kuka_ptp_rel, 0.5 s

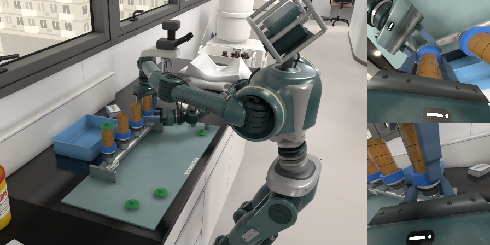R joints 58 23 -88 87 -48 -33 -69, 603 46 950, 82 57 -1, 57 -82 1, 49. L joints 94 4 -96 46 -82 89 -163, 597 44 988, 0 -1 -100, 41 91 -1, 59. Torso joints 402. Base. Camera -269 1227 1662, 44 -77 -45, -86 -51 3

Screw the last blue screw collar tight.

R: GRIP(39.4)
L: PTP_REL {A1 0.02, A2 0.13, A3 -0.17, A4 0.17, A5 0.25, A6 -0.06, A7 6.73}
L: GRIP(68.9)
